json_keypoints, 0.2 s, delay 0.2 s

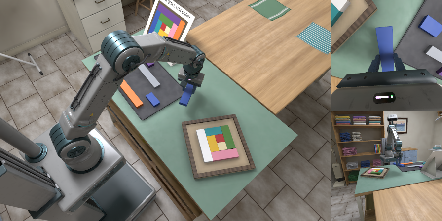R 605 -111 111, 0 0 -100, -36 93 0, 39. Base. Camera 64 -461 973, 38 35 -86, 69 -73 1
{"arm": {"points": [605.3, -110.7, 230.8, 615.6, -137.9, 110.8, 594.3, -83.2, 110.9]}, "base": [0.0, 0.0, 0.000]}

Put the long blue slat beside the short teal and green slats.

{"arm": {"points": [596.8, -154.4, 236.3, 598.3, -181.0, 116.3, 594.8, -127.4, 116.4]}}
